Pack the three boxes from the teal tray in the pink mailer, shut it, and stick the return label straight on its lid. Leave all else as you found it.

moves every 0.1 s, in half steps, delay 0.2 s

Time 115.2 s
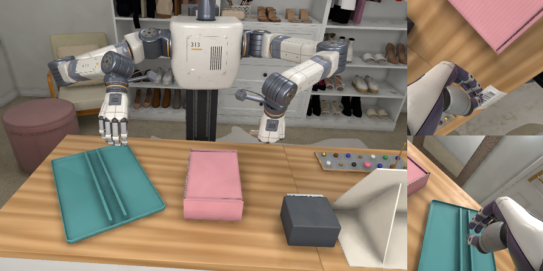C531 R443618433501600492509492401008t515535624i521559626m504558626r487559622l473561610e375593510 L550624460509553584505415553000t515460624i524448624m506449625r490458556l478458551e605570491

R537506495 L474502470500458500500
R537506495 L474502468500458500500
R537506495 L476500469500460500500
R535506495 L474500470500458500500
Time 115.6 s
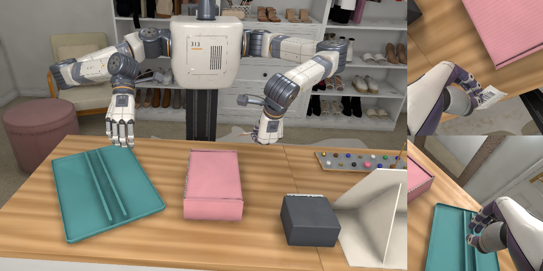C531 R449619432501600492509492401008t515535624i521559626m504558626r487559622l473561610e378594506 L544624457485553583490415552000t515460624i524448624m506449625r490458556l478458551e605569490

R537506493 L472500470500458500500
R537506493 L472500470498458500500
R537506495e522504475 L474500470498460500500
R535506495 L473500472500458500500e494492497
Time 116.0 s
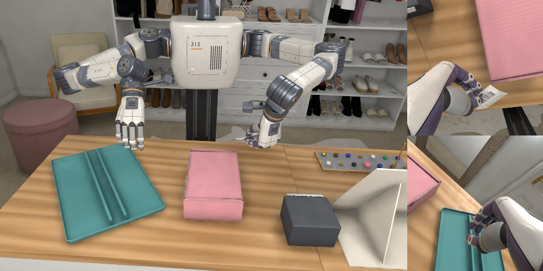C531 R455620431500600492509492401008t515535624i521559626m504558626r487559622l473561610e383597501 L538624451465553577478415548000t515460624i524448624m506449625r490458556l478458551e604571489

R537506495 L473500472500458500500e494492497
R537506495 L473498472500458500500
R537506495 L473500472500458500500
R537506495 L471500474500458500500
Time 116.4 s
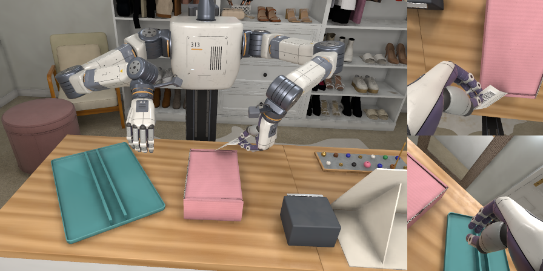C531 R463621430500600492509492401008t515535624i521559626m504558626r487559622l473561610e388598495 L532624444443554563464416539000t515460624i524448624m506449625r490458556l478458551e602570489

R537506495 L471500474498460500500
R535506495 L471500474498460500500
R535506495 L471500474500458500500
R537506495 L471502474500458500500
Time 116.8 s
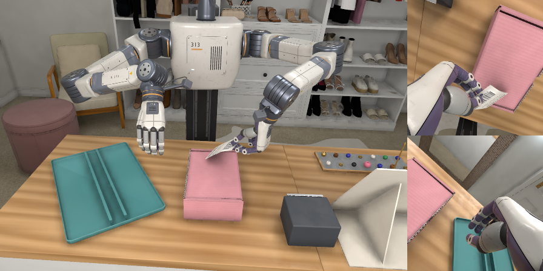C531 R470622429500600492509492401008t515535624i521559626m504558626r487559622l473561610e393600491 L525624438428554544454416528000t515460624i524448624m506449625r490458556l478458551e602570488

R537506493 L469502474500458500500e489490494
R537506493 L469500474498458498500e487486494
R535506495 L469498474498458500500e487486494
R533506496 L471498476500462500500e485488494
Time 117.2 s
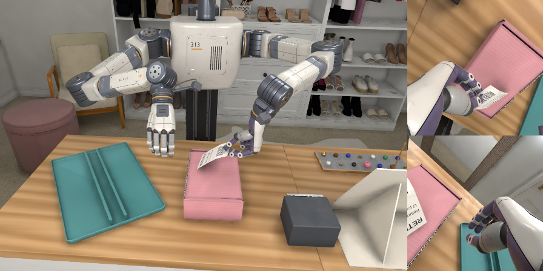C531 R477624428500600492509492401008t515535624i521559626m504558626r487559622l473561610e399601487 L519624432419554523448416514000t515460624i524448624m506449625r490458556l478458551e600569488

R523504497 L482500485500474500500
L493500493
hold
hold
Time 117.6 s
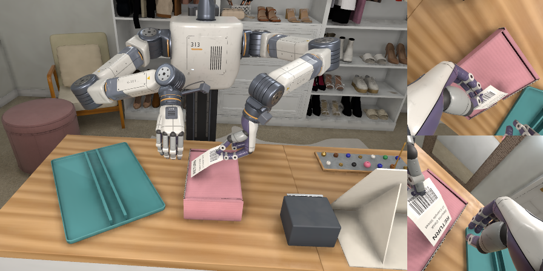C531 R482625427500600492509492401008t515535624i521559626m504558626r487559622l473561610e404602484 L515624427416554504446416503000t515460624i524448624m506449625r490458556l478458551e597567486

hold
R518508504t500505500i500494500m500494500r500494500l500494500 L506512499500502500500
R535516509 L514524500500504500500
R549522511500498500500t500505500i500494500m500494500r500494500l500494499 L518532498500504500500
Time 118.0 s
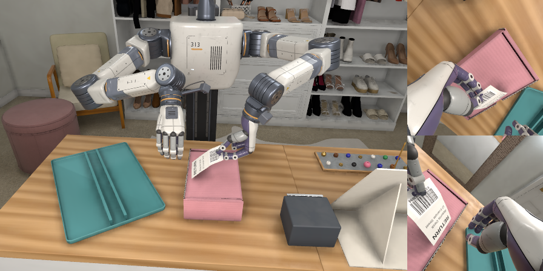C531 R483625427501600492509491401008t515535624i521558626m504558626r487559622l473560610e405602484 L515624427416554504446416503000t515460624i524448624m506449625r490458556l478458551e597566486

R551520509t500504500m500499500r500496499 L520532499500504500500
R549520509t500509497i500494498m500497498e536508485 L518532498500504500500
R545522508t502520492i499487495m501493497r500499500e534508486 L516528500500504500500
R542526506t503522490i499486494m501493497e532510490 L510518499
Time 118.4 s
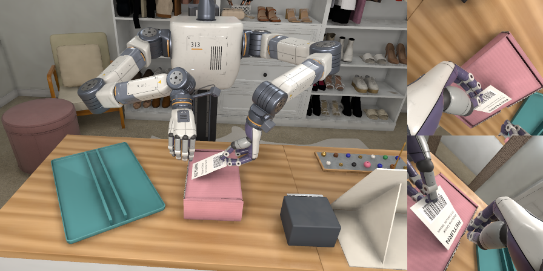C531 R492628429501600492510491401000t515541625i521553626m504552626r487551622l473553609e410605481 L518630427416555506446416504000t515460624i524448624m506449625r490458556l478458551e599570487

R538530503t502512496i499491497m500496499 L504508499
R530532500t501502499i499496499m499500500 Lt501489496i499503499m500504498r500499499
R520532499t500500499i498497499
R510528499t500500499i499497499
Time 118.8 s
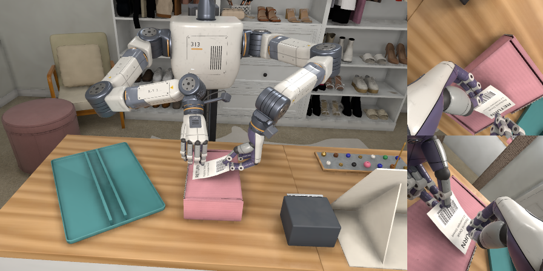C531 R500634430501600492509492401000t515544624i522552626m504549625r487551622l472553609e417606479 L520633427416554508446416505000t515460624i523448624m506449625r490458556l478458551e600572487

R504526499t500503499
R500524500
R498526500500498500500t501510497i500496498m501498499
R498526500t503521491i499490495m501495497
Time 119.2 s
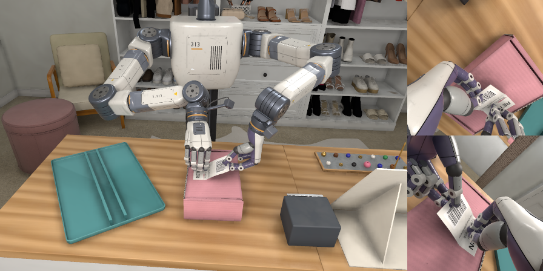C531 R502639430501600491509491401000t514541624i521550625m504549625r487551622l472553609e419609479 L520633427417555508446416505000t516460624i523448624m507449625r490457556l478458551e600572487

Rt505532484i498483492m501492496 L500504498
Ri498484492
Rt505528486
Rt506528485
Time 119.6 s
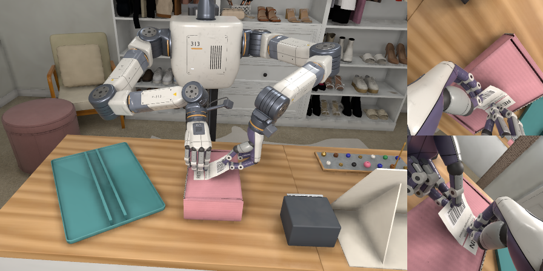C531 R502639430502600490510490401000t513544623i521549625m504549624r487551622l472553609e419610480 L520633428417555507446416505000t516460624i523448624m507449625r490457556l478458551e600572487

Rt507529485i499484492
hold
Rt506524488i499486493m501493496 L499504494
Rt506522489i499488494 L499504492
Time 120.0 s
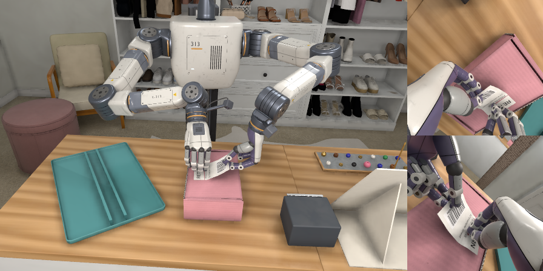C531 R502639430502599490510490401000t512546623i520549625m504550625r487551622l472553609e419610480 L520633428417555507446416505000t516460624i523448624m507449625r490457556l478458551e600572487

Rt505523489i499487494
Rt506528485i498483492m500491495
hold
Rt506525486i498484492
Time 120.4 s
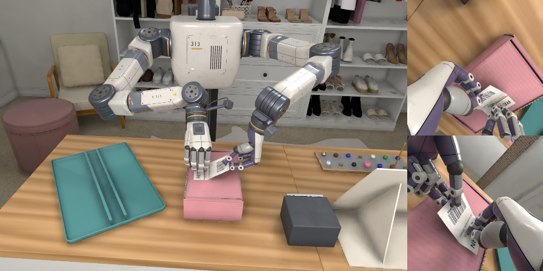C531 R502639430502599490510490401000t513546623i521550625m505551625r487551622l472553609e419610480 L520633427417555508446416505000t515460624i523448624m507449625r490457556l478458551e599572487

Rt505521489i497487494m501493497
hold
Lt501490497m499506497
Ri496490495
